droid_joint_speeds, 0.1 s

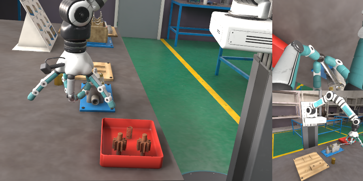R joints -36 57 78 -3 46 124, 574 362 77, 0 -4 -100, 7 -100 4, 18, tips 0 -7 131, 112 -36 130, 13 19 133, -14 16 133, -112 -36 130. Torso joints 715. Camera 346 1198 441, 6 -94 -35, -99 -10 9

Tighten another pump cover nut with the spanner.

[0.00, 0.00, 0.00, 0.00, 0.00, 0.00, 0.98, 0.000, 0.000, 0.000, 0.000, 0.000, 0.000, 0.000, 0.000, 0.000, 0.000, 0.000, 0.000, 0.000, 0.000, 0.000, 0.000]
